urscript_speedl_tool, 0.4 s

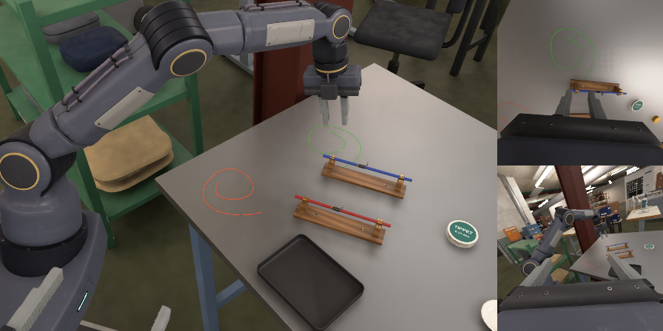R -145 437 234, 25 9 97, 95 20 -26, 110. L 193 640 782, 19 98 -8, 93 -21 -31, 30. Camera 1595, 0 71 70, 100 0 0

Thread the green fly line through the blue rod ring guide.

speedl(in_tool([0.000, 0.000, 0.000, 0.00, 0.00, 0.00]), a=5) # right
rq_move(0) # right
speedl(in_tool([0.049, 0.084, 0.086, 0.23, 0.39, 0.47]), a=5) # left
rq_move(202) # left
